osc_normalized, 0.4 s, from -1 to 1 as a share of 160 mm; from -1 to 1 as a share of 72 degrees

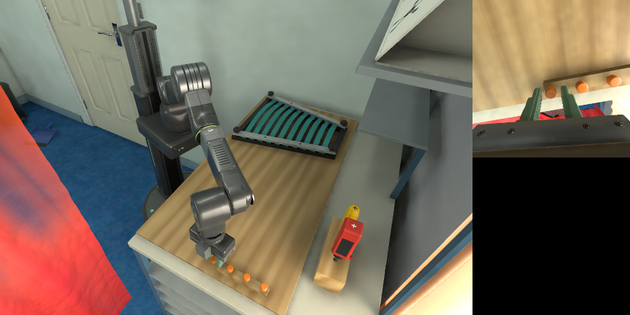R 710 -327 49, 0 0 -100, 98 19 0, 31. Base. Camera 1010 -538 745, -53 52 -67, 69 72 1

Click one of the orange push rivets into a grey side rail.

[0.000, 0.000, 0.000, 0.000, 0.000, 0.000, 1.00, 0.000, 0.000, 0.000]
